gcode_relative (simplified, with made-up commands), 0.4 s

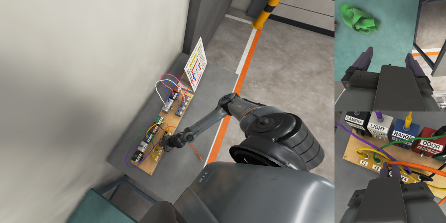R 291 -63 94, 40 42 -82, 72 -69 0, 13. L 166 627 222, 0 0 -100, 0 -100 0, 94. Base. Head -45 68. Camera 200 -40 976, 26 -26 -93, -71 -71 0

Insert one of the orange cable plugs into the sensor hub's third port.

T1 G91 G1 X0.0 Y0.0 Z0.0 A0.0 B0.0 C0.0 S0.3
